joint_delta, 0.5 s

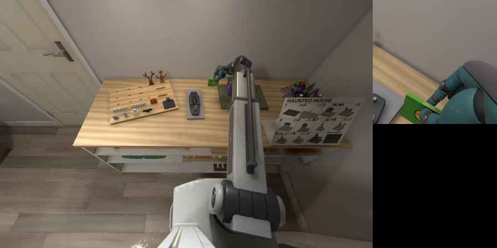R joints 10 93 137 29 -62 -18, 761 -19 186, -2 31 -95, 99 12 2, 0, tips 22 42 121, 21 61 122, 5 29 74, -8 26 70, -17 29 63. Torso joints 613. Base. Head 0 57. Camera 24 171 799, 54 0 -84, 0 -100 0

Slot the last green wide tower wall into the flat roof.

R605508542537451422501t500503499i500497499m500500500r500500498l501501501
